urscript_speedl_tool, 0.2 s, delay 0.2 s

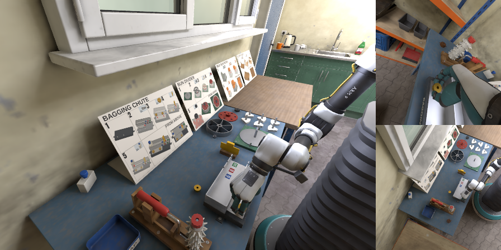R 204 534 321, 1 100 -1, -78 0 -63, 19, tips 17 32 123, 24 65 125, 6 67 125, -10 41 57, -22 40 52. Base. Camera 586, 2 55 83, 100 -4 0

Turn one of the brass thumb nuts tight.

speedl(in_tool([0.001, -0.001, 0.001, 0.00, 0.00, 0.00]), a=5)
rq_move(243)
set_thumb([0.006, 0.034, -0.019])
set_index([-0.001, -0.019, -0.009])
set_middle([-0.003, -0.015, -0.009])
set_ring([0.001, 0.010, -0.004])
set_little([0.000, 0.000, 0.000])
set_base([0.000, 0.000, 0.00])
